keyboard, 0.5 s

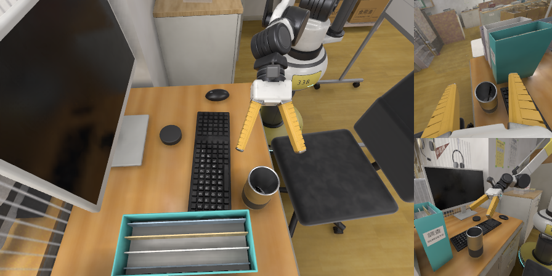R 137 414 234, -3 53 -85, -100 0 4, 111. Camera 664, -2 83 56, 100 2 0

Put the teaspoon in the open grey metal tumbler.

esc
